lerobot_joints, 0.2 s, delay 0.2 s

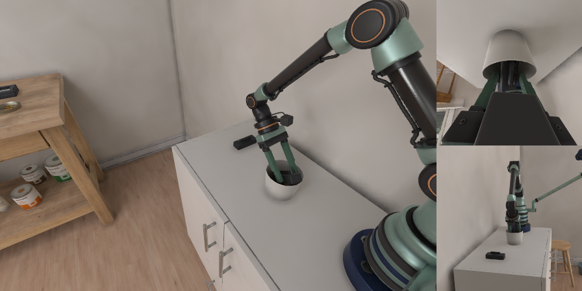R joints -6 42 96 82 10, 296 29 83, -65 -6 -76, -4 -99 11, 46. Camera 53 415 518, 66 -41 -63, -52 -85 0
{"j1.pos": -5.6, "j2.pos": 42.5, "j3.pos": 96.0, "j4.pos": 82.2, "j5.pos": 10.1, "grip.pos": 58}

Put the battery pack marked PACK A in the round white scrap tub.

{"j1.pos": -5.6, "j2.pos": 40.5, "j3.pos": 96.2, "j4.pos": 84.0, "j5.pos": 10.1, "grip.pos": 65}
